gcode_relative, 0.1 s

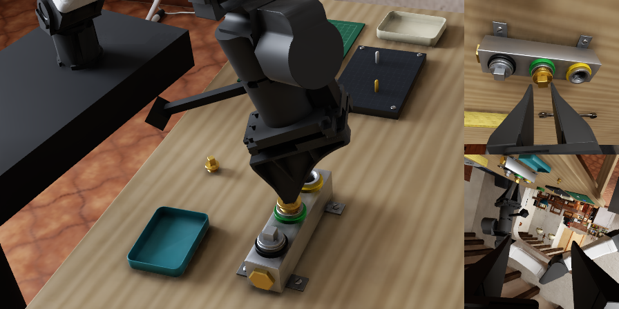R 203 -134 167, 53 81 -25, -85 48 -24, 75. L 518 148 79, 31 15 -94, -42 91 1, 22. Camera 871 -354 606, -51 61 -61, 82 56 -12

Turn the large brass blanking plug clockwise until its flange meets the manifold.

T2 G91 G1 X0.0 Y0.0 Z0.0 A0.0 B0.0 C0.0 S23.9
